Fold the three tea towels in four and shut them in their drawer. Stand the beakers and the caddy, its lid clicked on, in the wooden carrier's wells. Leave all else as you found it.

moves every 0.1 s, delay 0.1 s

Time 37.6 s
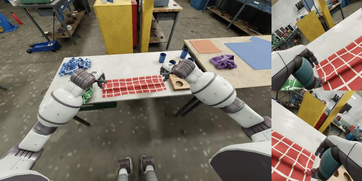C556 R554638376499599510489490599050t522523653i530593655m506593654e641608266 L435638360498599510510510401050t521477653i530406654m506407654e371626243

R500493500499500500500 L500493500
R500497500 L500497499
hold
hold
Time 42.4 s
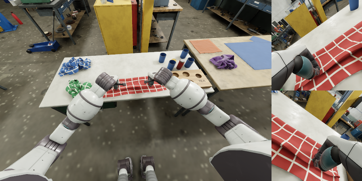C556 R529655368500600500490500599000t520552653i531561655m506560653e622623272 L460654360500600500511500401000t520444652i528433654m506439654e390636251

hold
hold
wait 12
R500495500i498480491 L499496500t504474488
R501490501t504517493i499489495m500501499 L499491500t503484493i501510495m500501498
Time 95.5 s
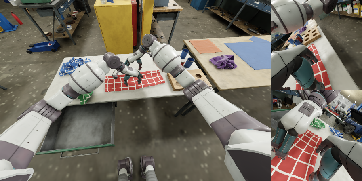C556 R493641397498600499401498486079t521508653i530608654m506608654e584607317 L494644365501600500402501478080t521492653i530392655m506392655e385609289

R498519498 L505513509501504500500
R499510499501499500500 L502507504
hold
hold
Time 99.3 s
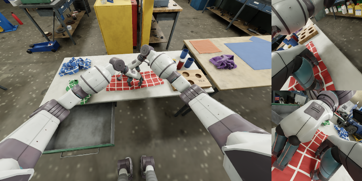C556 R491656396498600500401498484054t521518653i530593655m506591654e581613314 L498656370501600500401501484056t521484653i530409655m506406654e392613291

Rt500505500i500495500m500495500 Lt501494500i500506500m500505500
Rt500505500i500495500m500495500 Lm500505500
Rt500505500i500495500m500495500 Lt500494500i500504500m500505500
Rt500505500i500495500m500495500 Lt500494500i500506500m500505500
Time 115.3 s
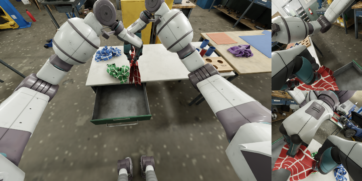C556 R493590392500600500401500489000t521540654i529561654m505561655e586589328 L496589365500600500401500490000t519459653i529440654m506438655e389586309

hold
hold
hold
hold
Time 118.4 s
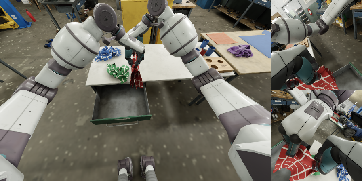C556 R496590381500600500401500490000t521540654i529561654m505561655e591593325 L499590354500600500401500490000t519459653i529440654m505438655e387588307

R510505475 L509506471499501500500
R511508476499501500500 L510509472
R512511478 L511512474
R512517481 L511517478
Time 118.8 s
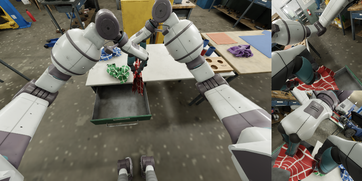C556 R500593371500600500400500491000t521541654i529561654m505561655e598597319 L503592343499600500400499491000t519459653i529440654m505438655e386591304

R511520485 L511521482
R510524488 L510525485
R510526490 L510527487
R509528492 L509529489
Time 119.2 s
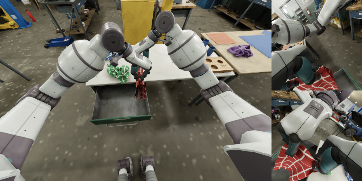C556 R504601364500600500400500491000t521541654i529561654m505561655e605602312 L507601337499600500400499491000t519459653i529440654m505438655e387596302

R508528494 L508528491
R506529497 L506529494
R505529499 L504530496
R504530501 L503531498
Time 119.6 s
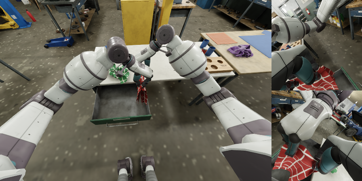C556 R507613362499600499400499491000t521541654i529561654m505561655e609607305 L509612334499600500400499491000t519459653i529440654m505438655e388602298

R503530502 L503531498
R503530502 L503531499
R503530502 L502531499
R502529502501500499500 L500531498
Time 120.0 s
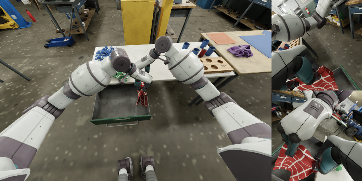C556 R508625361499600499400499491000t521541654i529561654m505561655e610612300 L511624334499600499400499491000t519459653i529440654m505438655e388607293

R499529501 L498530498500500499500
R491526501 L490527497
R483523500501499499500 L483524497501500498500
R478519500501499498500 L477520496
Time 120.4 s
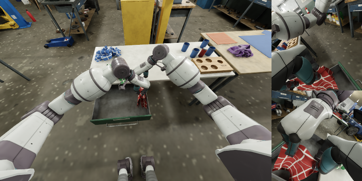C556 R506636361500600499400500491000t521541654i529561654m505561655e610615296 L508635334500600500400500491000t519459653i529440654m505438655e386612288

R475516499501500498500 L474518496500500498500
R475515499501500498500 L474517496
R476517499 L475519496500499498500
R477518500500500498500 L477520496
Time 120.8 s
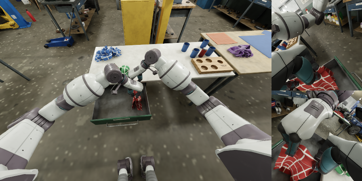C556 R496643360503600500400503491000t521541654i529561654m505561655e603619298 L499642333503600500400503491000t519459653i529440654m505438655e378612279

R477519500 L477521496500500499500
R477519500501500498500 L477521496500500499500
R478520499 L476521496499500498500
R478520499501500498500 L477521496499500498500
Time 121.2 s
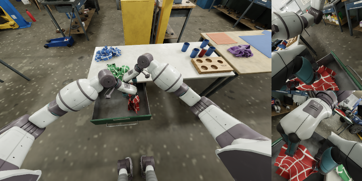C556 R487651359506600500401505491000t521541654i529561654m505561655e596622299 L490650332505600501401505491000t519459653i529440654m505438655e370612270

R478519500 L477521496500500498500
R478520500501499498500 L477522496
R477519500 L476521496500499499500
R477520500501500498500 L476521496500499498500
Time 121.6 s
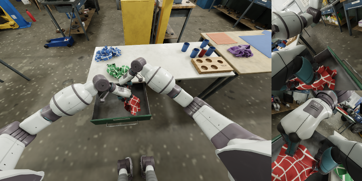C556 R478659358508600500401508490000t521541654i529561654m505561655e588624300 L481658331508600501401508491000t519459653i529440654m505438655e364611262

R478519500 L477521496500500498500
R478520500501500498500 L477522496
R478520500501500498500 L477521496500500499500
R478519500501500498500 L476522496500499498500
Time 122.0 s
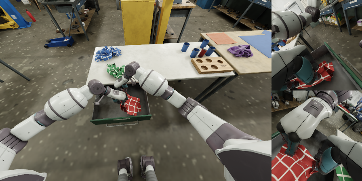C556 R469667358510599500401510491000t521541654i529561654m505561655e580627300 L472666330510600501401510491000t519459653i529440654m505437656e360610255

R478519500501500498500 L476522496500500498500
R478519500501500498500 L477522495500500498500
R478520500501499498500 L477521496499500498500e491494487
R478520500501499498500 L477522495499500498500
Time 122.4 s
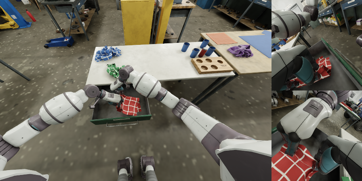C556 R460675357513599500401513491000t521541654i529561654m505561655e572629301 L463674329513599502401513491000t519458653i529440654m505437656e356608248

R478520500501500498500 L476522496500500498500
R477520499501500498500 L476522495500499498500
R477519500501500498500 L476521495500499498500
R477518500 L476520496
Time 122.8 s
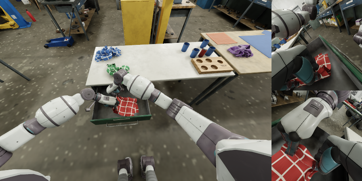C556 R451683356516599500402516491000t521541654i529561654m505561655e563630301 L454682329516599502402516491000t519458653i529440654m505437656e353607243

R477518500 L476520495
R479516500 L477518496
R481513501 L480515496
R486509501 L485512496
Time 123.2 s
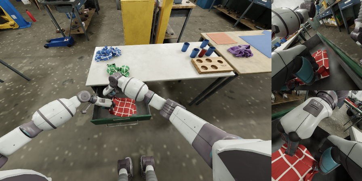C556 R442690355517599501402517491000t521541654i529561654m505561655e553631301 L445689328517598502402517491000t519458653i529440654m505437656e352607239

R490506501 L489509496
R496503502 L494506497
R499502502 L497503497
hold
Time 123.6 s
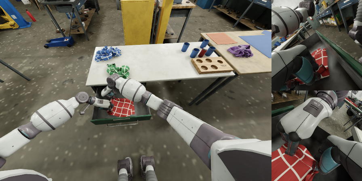C556 R438692355517599501402517491000t521541654i529561654m506561655e549631300 L441692328517598502402517491000t519458653i529440654m505437656e352607237

L499502497499500500500
hold
hold
R500499502t504535487i500480491m501490494 Li499518492m501512494
R499499502t502523492i501494498m501500497 L499501498t504480493i500504498m501502496
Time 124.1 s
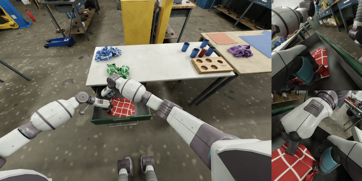C556 R438692355517599501402517491000t521541654i529561654m505561655e549631300 L441692328517598502402517491000t519458653i529440654m505437656e352607237

Rt501500498i501514501m500516500 L498501498500500501500t503503499i500484501m501487500
R499500502t500482499i501526501m501529500 L497501498t502518501i500469501m501475501
R498500501t499477500i500529499 Lt502523501i500470500m500473499
R498500499500500501500 L498501499i500481499m500481499
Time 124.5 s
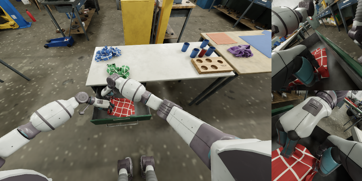C556 R438692355517599501402517491025t522535653i530578656m506581655e549631301 L440692327516599502402517491025t521466653i530421655m506420656e351606237

R498500499t500493500i500510499m500508500 L498501500500500501500t500507500i500491500
R499500499 L498501500i500497500
R498499500500499501500 L498500500
R498500500 L498500500499500501500
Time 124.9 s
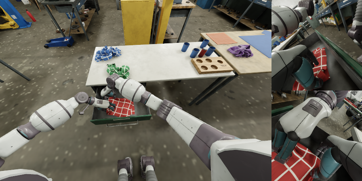C556 R437692355516599501402516491051t521522653i530594655m506593655e548631300 L440692327516599502402516491051t521478653i530407655m506407654e351606237

R498500499500500501500 L498500500
R498500499 L498500501
hold
R498500500 L498500500500500501500
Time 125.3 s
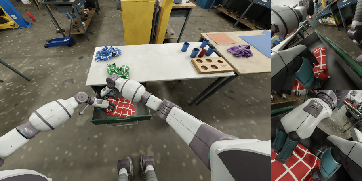C556 R436692355515599501402515491051t521522653i530594655m506593655e548631300 L439692327515599501402515491051t521478653i530407655m506407654e351606237

R498500500500500501500 L498500500
R498500499
hold
hold
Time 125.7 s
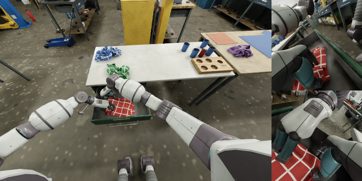C556 R435692354514599501401514491051t521522653i530594655m506593655e548631300 L438692327514599501401514491051t521478653i530407655m506407654e351605237

L499500500
hold
R500499500 L500498500
R500491500500500501500 L501491500500500501500
R501481500500500502500 L502481500500500503500
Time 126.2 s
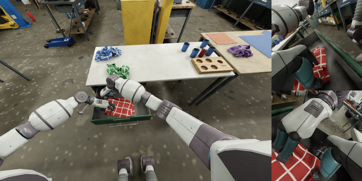C556 R435692354514599501401514491051t521522653i530594655m506593655e548631300 L438692327514599501401514491051t521478653i530407655m506407654e351605237

R502468500500500504500 L502468500500500504500
R503460499499500505500 L502460499500499505500e487478505
R505455500499502505500 L501456499499497505500
R507456500499505504500 L500457500499494504500
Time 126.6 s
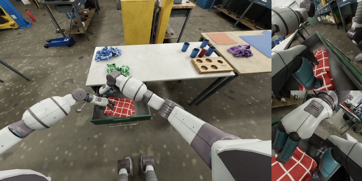C556 R436680354509600501401509491051t521522653i530594655m506593655e552631301 L438680327509600501401509490051t521478653i530407655m506407654e347599238

R512457501500506503500 L498459501499491503500
R516458502500507503500 L496461501499489502500
R521459503500507503500 L495464500499489502500
R524461503499507503500 L494465500499489502500
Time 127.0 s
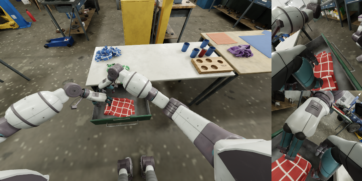C556 R440662355504600501400504498051t521522653i530594655m506594655e559630302 L437663327503600500402503479051t521478653i530407655m506407654e342590237

R527464503499509502500 L493467501500489502500
R529467504499511502500 L492469503500488502500
R532470504500513501500 L491472505500487501500
R535473506500514500500 L491474508500486500500
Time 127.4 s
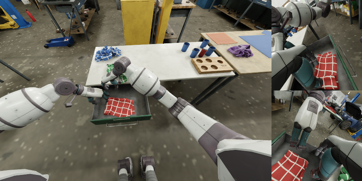C556 R451647356500600500401500511051t521522653i530594655m506594655e568629301 L434650327500600500407500463051t521478653i530407655m506407654e337582235

R537475507500515499500 L490476511500486500500
R538477508500514499500 L489477514500486500500
R539479509500514500500 L488479517500486500500
R540480508499514500500 L488480519500486500500
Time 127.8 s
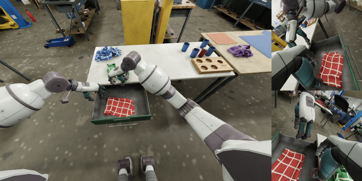C556 R466637359500600500405500531051t521522653i530594655m506594655e579628299 L430640331500600500416500446051t521478653i530407655m506407654e335577233

R540481509500515500500 L488481521500486500500e499494506
R539482511500515499500 L488481523500486501500
R536484511500516499500 L488483524500486501500
R533485511500516499500 L489484524500486500500
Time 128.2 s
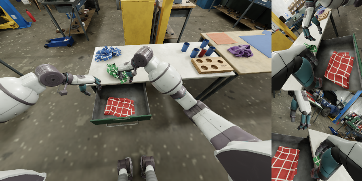C556 R482629362499600500413499550051t521522653i530594655m506594655e589627296 L425631340500600499429500430051t521478653i530407655m506407654e335574235

R529488512500516500500 L489485525501486500500
R526489514500515500500 L491486526501486500500
R524489517500515499500 L492487529500486500500
R523489520500516499500 L491487532500485501500
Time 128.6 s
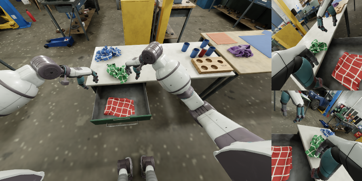C556 R494623367499600500427499568051t521522653i530594655m506594655e595626294 L421625350500600500444500417051t521478653i530407655m506407654e336576239

R521491522500516500500 L491489534501485501500
R519493522500516500500 L491490535501486501500
R516494521500514499500 L492491533501488500500
R512495519501512499500 L494493529500489500500
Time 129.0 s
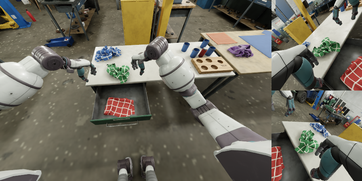C556 R503620376499600499444500583051t521522653i530594655m506594655e596624295 L418620363500600499462500408051t521478653i530407655m506407654e340581248

R509497515501509499500 L495496523500492501500
R506499510501507500500 L497498516501494501500
R503499505 L498498509
hold
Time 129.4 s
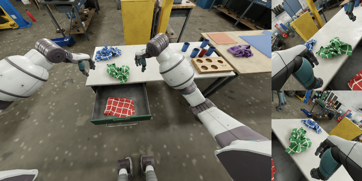C556 R507618382500600500456500590051t521522653i530594655m506594655e595623297 L415618373500600499474499404051t521478653i530407655m506407654e344585255

hold
hold
hold
hold
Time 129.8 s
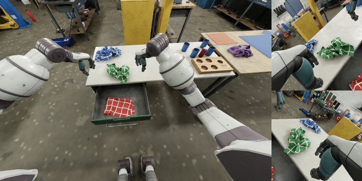C556 R508618383500600500457500590051t521522653i530594655m506594655e595623297 L415618374500600500475500403051t521478653i530407655m506407654e345585256

R496503496502502501500t500503500i500497500m500497500
R491506491505504501500t500505500m500498500
R485512486509506502500t500502500i500499500
R481515483511508503500t500501500i500499500m500499500
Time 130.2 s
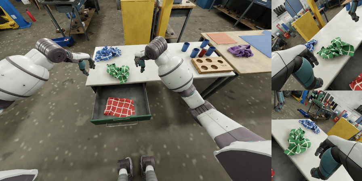C556 R505620381499600505460495592046t521525653i530591655m506591655e594625295 L415618374500600500475500403051t521478653i530407655m506407654e344585256

R478518482513509503500
R478518483513509503500
R477520484513509503500
R477521486513509504500
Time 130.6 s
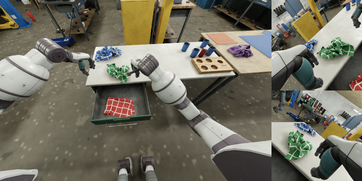C556 R497627375496597522473478594045t521526653i530591655m506591655e591635284 L415618374500600500474500403051t521478653i530407655m506407654e344585256

R477521487513509504500
R477522489513509503500
R476523491513509502500
R475525494513509502500
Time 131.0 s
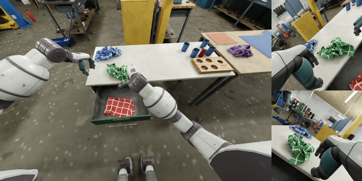C556 R487635371495592540487460591045t521526653i530591655m506591655e584644270 L415618374500600500474500403051t521478653i530407655m506407654e344585256

R472526495513510501500
R469527495513510500500e465514474
R468528496513510500500e464511478
R470529497513510499500e465509482
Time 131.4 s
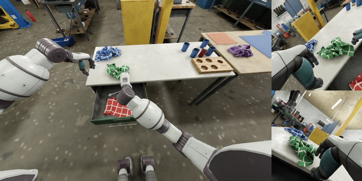C556 R476645369500583555500445583045t521526653i530591655m506591655e571651259 L415618374500600500475500403051t521478653i530407655m506407654e344585256

R476530498512510499500e468507485
R482528501512510499500e473504489
R490524509509507500500e482501498
R496521516505504500500e490499506
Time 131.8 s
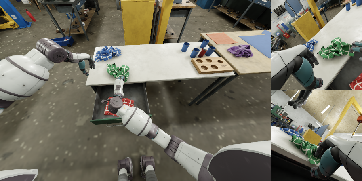C556 R467656370510573568510432572045t521526653i530591655m506591655e558654252 L415618374500600500475500403051t521478653i530407655m506407654e345585256

R501516518 L501501500
R502510514501501500500
R502505507
hold
